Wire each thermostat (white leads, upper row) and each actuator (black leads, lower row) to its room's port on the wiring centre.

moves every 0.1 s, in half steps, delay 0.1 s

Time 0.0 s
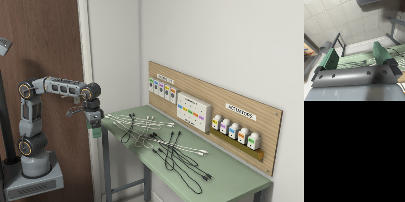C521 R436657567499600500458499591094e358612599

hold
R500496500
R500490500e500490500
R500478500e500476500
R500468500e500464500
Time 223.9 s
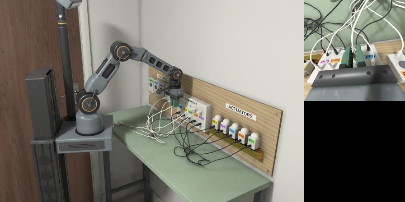C521 R536663664502600500448500585011e464575639

hold
R500500500
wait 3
R515500509
R529500518
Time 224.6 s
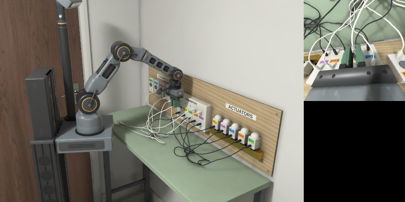C521 R536663665502600501448500585011e464575638

R531502519
R524502515
R517500510
R515500511
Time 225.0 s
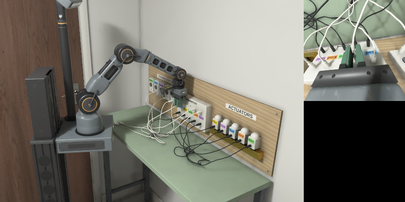C521 R542663668501600501448500585011e468579641

R517500510
R519500512
R520500514
R522500515
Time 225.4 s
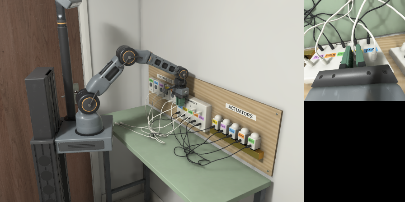C521 R544663669501600501448500585011e471581642

hold
hold
hold
R505500503
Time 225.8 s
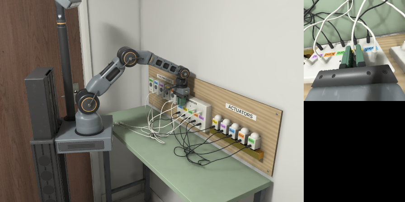C521 R545663670500600500448500585011e472583642

R495500497
R493500498
hold
hold
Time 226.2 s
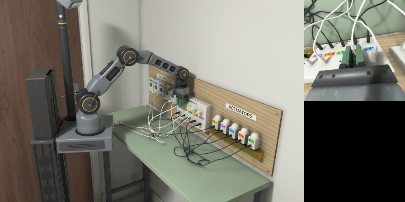C521 R545663670502600501448500585011e471581642

R495498497500498500515
hold
hold
R496498499
hold
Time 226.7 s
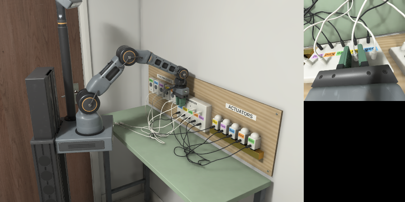C521 R545663670502600501447500585026e470581642

hold
hold
hold
R488482493
R471464484
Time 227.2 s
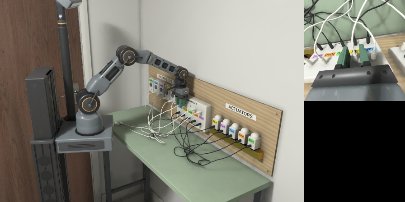C521 R544663670502600501447500585026e470581642

R443452471500496500500
R420458468500490500500
R399486490500468500500
R383522516500446502500
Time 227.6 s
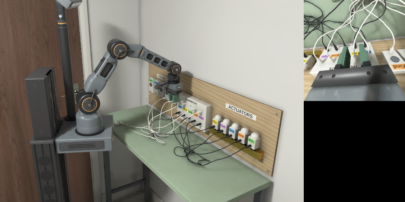C521 R532654665503600502443500582026e460572637

R379548536499432502500
R383556543498428500500
R388558546500428500500
R388558546500428502500
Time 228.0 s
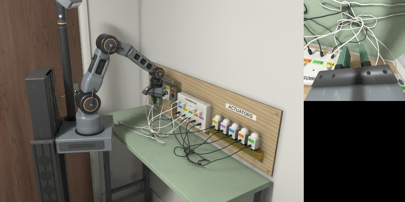C521 R504665673501600502408500540026e445565638

R388560546500428502500
R388560548500430502500
R386560549500428500500
R386558549502428500500
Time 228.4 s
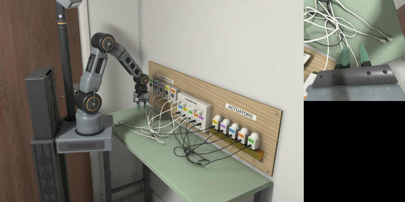C521 R483676681499600502400500496026e441564641

R386558547500428502500
R390558546500432502500
R403552540500440502500
R419542532500448502500
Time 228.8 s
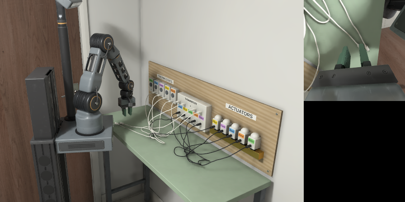C521 R460688690498600501415499448026e437566650

R444530524502462501500
R465520517502476501500
R482510509
hold
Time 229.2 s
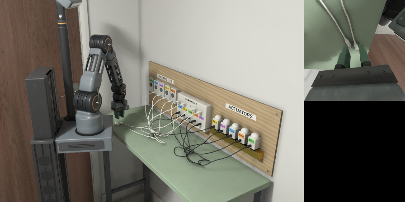C521 R450694695497600502430499429026e435569657

R500500502500500500500
hold
hold
hold
R498518500500494500491
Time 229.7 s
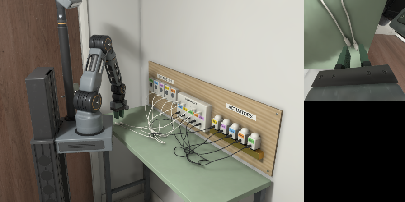C521 R449694695497600502430499428026e435569658

R494538501500490500500
R493552504500490500500
R495554503500492500500
R496544501500494500500
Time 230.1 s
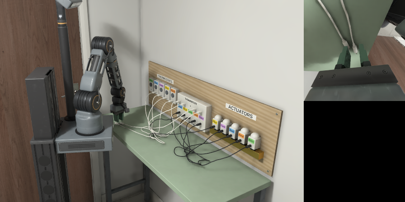C521 R448702696497600501435499424018e438574666

R498530500
R498514500
hold
R500500500
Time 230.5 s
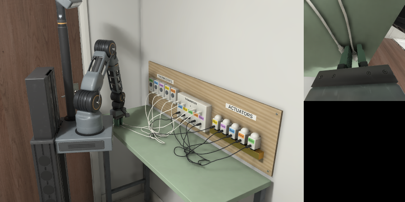C521 R448707696497600501436499423017e439577669

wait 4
R500500500500500500482
hold
hold
hold
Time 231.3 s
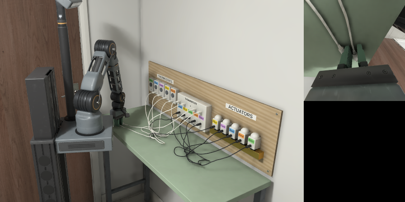C521 R448707696497600501436499423017e439577669

hold
hold
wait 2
R501488498
R501468498
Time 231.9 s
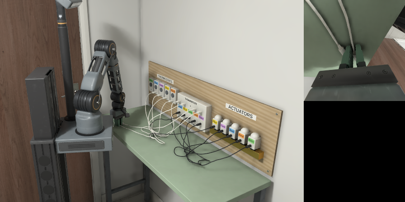C521 R448707696497600501436499423011e439577669

R503442497
R505418497500502500500
R522408488500512500500
R543408475500528500500
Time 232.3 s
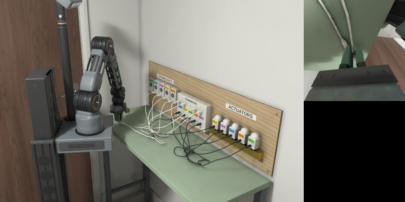C521 R449694695497600502435500424011e434568656

R571422460498544500500
R590442449498556500500
R604456444498564500500
R607462441500568500500
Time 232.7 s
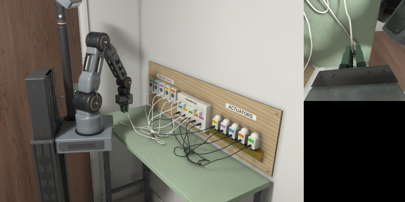C521 R464679687497600502414499449011e434563642

R609462440500570498500
R609464440498570499500
R609462440498570499500
R609462440500568500500
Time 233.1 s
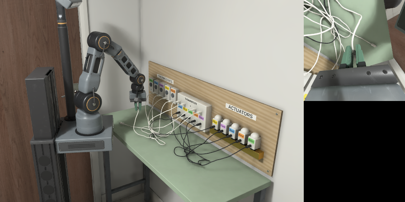C521 R483672676499600503400499490011e437562637

R609462440500568500500
R609464440498570499500
R609464440498570499500
R608462438500568500500
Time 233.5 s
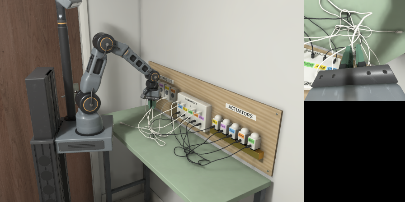C521 R505664664500600503408499538011e444564634

R609468442500566500500
R612478452500564498500
R602496471498550499500
R585518496498530500500
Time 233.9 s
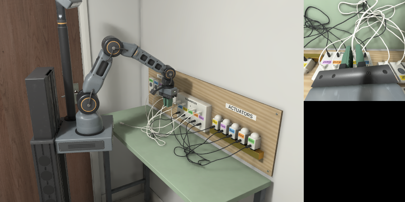C521 R531657652502600502439499580011e458570632

R563530511500516500500
R539530515
R519518510
R507508504
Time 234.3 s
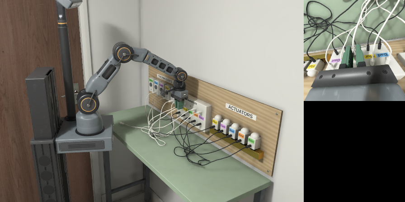C521 R542662653501600501448499586011e466576634

hold
hold
hold
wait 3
R515500511
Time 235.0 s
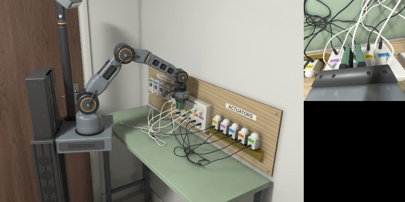C521 R543663654501600501448500585011e467577635

R529500518
R531502519
R524500515
R517498512
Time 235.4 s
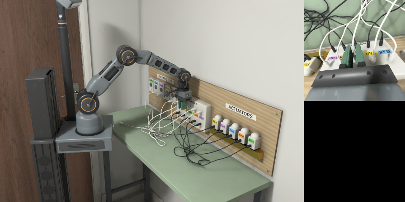C521 R548663657501600501448500585011e472581636

R515500511
R517500510
R519500512
R519500512
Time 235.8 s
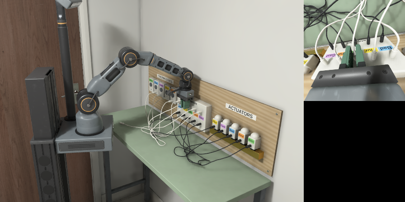C521 R551663659501600501448500585011e474583638

R520500514
R515500511
hold
hold
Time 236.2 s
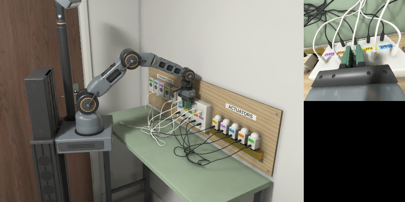C521 R552663660500600501448499585011e475585638

R505500503
R496500499
R493500498
R495500497
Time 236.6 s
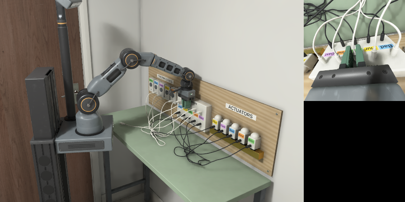C521 R552663660501600501448500586011e474583638

R495498497500498500500
hold
hold
R494498499500500500515
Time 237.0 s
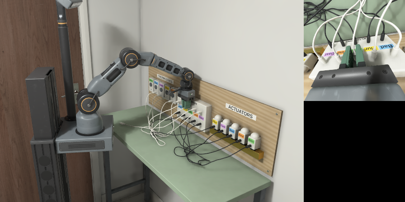C521 R552663660502600501448500585011e474583638

hold
hold
hold
R498498499
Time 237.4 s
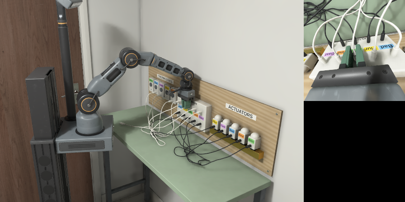C521 R551663660502600501448500585016e474583638

hold
hold
hold
R487482491
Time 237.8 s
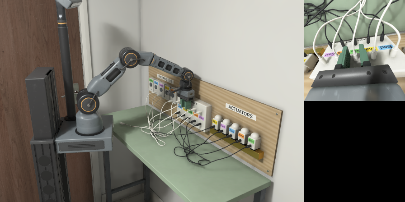C521 R551663659502600501448500585026e474583638

R471464482
R444450473500496500500
R423456472500488500500
R404486495500466500500
